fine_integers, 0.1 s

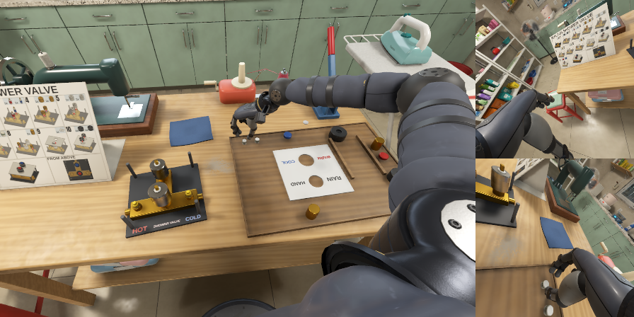R 592 -339 54, 0 0 -100, 85 53 0, 26, tips 15 27 125, 24 67 126, 6 67 125, -10 40 66, -21 39 59. L 291 466 314, 0 0 -100, -98 -18 0, 96, tips 15 12 123, 21 -106 124, 4 -106 125, -13 -107 122, -28 -104 102. Base. Head -30 50. Camera 117 -39 592, 56 -32 -77, -50 -87 0
59231,-33872,5363,15167,27498,60,2556,1489,2673,12473,2372,6747,12563,628,6711,12528,-971,3996,6580,-2147,3931,5927,29113,46572,31362,24147,-20057,-48,9600,1507,1205,12307,2109,-10567,12423,397,-10621,12530,-1254,-10688,12155,-2814,-10439,10221,0,0,0,-5247,8735

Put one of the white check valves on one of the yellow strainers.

59161,-33887,5056,15168,27497,53,2603,1495,2654,12475,2371,6753,12562,627,6772,12603,-974,3988,6578,-2119,3923,5868,29115,46605,31350,24147,-20058,-47,9600,1504,1198,12309,2112,-10566,12424,395,-10619,12530,-1257,-10691,12154,-2816,-10437,10222,2,0,-3,-5242,8735
